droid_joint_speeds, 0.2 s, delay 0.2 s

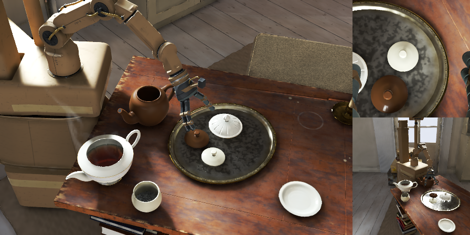R joints 16 47 87 122 -19 -13, 517 -186 598, 52 -42 -75, -55 -83 9, 106, tips 0 -61 123, 10 58 124, -10 60 123. Torso joints 110. Camera 482 -1122 1543, -3 70 -71, 100 6 1

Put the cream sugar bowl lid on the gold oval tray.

[0.00, -0.05, 0.06, -0.03, 0.01, 0.03, 0.00, 0.000, 0.000, 0.000, 0.000, 0.000, 0.000, 0.000, 0.000, 0.000, 0.000]
